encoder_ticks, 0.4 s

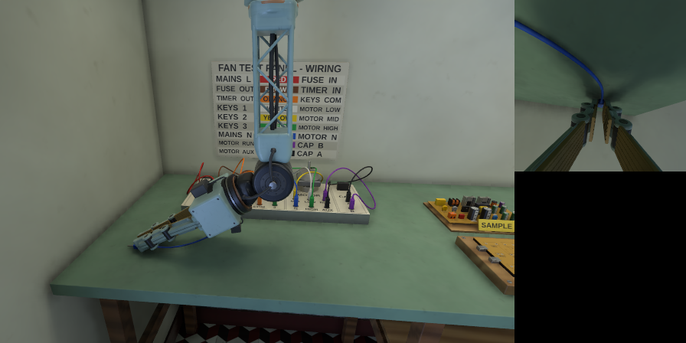R joints 58 69 115 121 62 -3, 664 -527 25, 87 4 -50, -4 100 0, 11. Torso joints 241. Base. Camera 361 2 416, 8 -93 -36, -100 -8 1
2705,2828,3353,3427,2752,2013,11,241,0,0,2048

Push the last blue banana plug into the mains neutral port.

2705,2793,3376,3426,2731,2007,0,241,0,0,2048
